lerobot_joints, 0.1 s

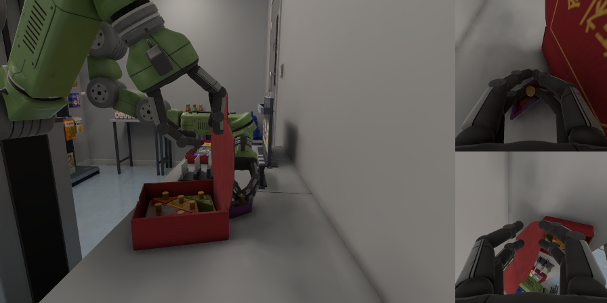R joints 16 -12 78 67 93 -151 -141, 540 -210 1029, 37 38 -85, -80 -33 -50, 24, tips 18 -20 146, 18 20 147, -18 20 147, -18 -20 146. L joints 5 -2 59 31 82 -105 34, 570 50 819, 11 -75 -65, -99 -15 0, 0, tips 18 8 147, 18 -5 147, -18 -15 146, -18 14 146. Torso joints 669. Base. Camera 654 -579 1083, -19 96 -23, 98 20 1
{"right_j1.pos": 16.3, "right_j2.pos": -11.6, "right_j3.pos": 78.4, "right_j4.pos": 67.3, "right_j5.pos": 93.5, "right_j6.pos": -151.2, "right_j7.pos": -141.4, "right_grip.pos": 19, "right_thumb_x.pos": 18.4, "right_thumb_y.pos": -19.7, "right_thumb_z.pos": 146.3, "right_index_x.pos": 18.4, "right_index_y.pos": 20.0, "right_index_z.pos": 146.7, "right_middle_x.pos": -18.4, "right_middle_y.pos": 20.5, "right_middle_z.pos": 146.5, "right_ring_x.pos": -18.4, "right_ring_y.pos": -20.3, "right_ring_z.pos": 146.5, "left_j1.pos": 5.1, "left_j2.pos": -1.5, "left_j3.pos": 59.2, "left_j4.pos": 31.1, "left_j5.pos": 82.2, "left_j6.pos": -104.5, "left_j7.pos": 34.3, "left_grip.pos": 0, "left_thumb_x.pos": 18.4, "left_thumb_y.pos": 7.7, "left_thumb_z.pos": 146.7, "left_index_x.pos": 18.4, "left_index_y.pos": -5.1, "left_index_z.pos": 147.0, "left_middle_x.pos": -18.4, "left_middle_y.pos": -14.8, "left_middle_z.pos": 146.3, "left_ring_x.pos": -18.4, "left_ring_y.pos": 14.0, "left_ring_z.pos": 146.4, "t1.pos": 668.6, "forward.pos": 0.0, "left.pos": 0.0, "turn_left.pos": 0.0}

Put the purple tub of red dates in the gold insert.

{"right_j1.pos": 16.3, "right_j2.pos": -11.6, "right_j3.pos": 78.6, "right_j4.pos": 67.2, "right_j5.pos": 93.6, "right_j6.pos": -151.3, "right_j7.pos": -141.3, "right_grip.pos": 19, "right_thumb_x.pos": 18.4, "right_thumb_y.pos": -19.8, "right_thumb_z.pos": 146.3, "right_index_x.pos": 18.4, "right_index_y.pos": 19.9, "right_index_z.pos": 145.9, "right_middle_x.pos": -18.4, "right_middle_y.pos": 20.6, "right_middle_z.pos": 147.1, "right_ring_x.pos": -18.4, "right_ring_y.pos": -20.4, "right_ring_z.pos": 146.4, "left_j1.pos": 5.3, "left_j2.pos": -2.7, "left_j3.pos": 60.8, "left_j4.pos": 32.3, "left_j5.pos": 82.0, "left_j6.pos": -104.5, "left_j7.pos": 36.5, "left_grip.pos": 0, "left_thumb_x.pos": 18.4, "left_thumb_y.pos": 4.8, "left_thumb_z.pos": 145.2, "left_index_x.pos": 18.4, "left_index_y.pos": 0.3, "left_index_z.pos": 144.4, "left_middle_x.pos": -18.4, "left_middle_y.pos": -9.8, "left_middle_z.pos": 144.5, "left_ring_x.pos": -18.4, "left_ring_y.pos": 9.0, "left_ring_z.pos": 144.6, "t1.pos": 667.9, "forward.pos": 0.0, "left.pos": 0.0, "turn_left.pos": 0.0}
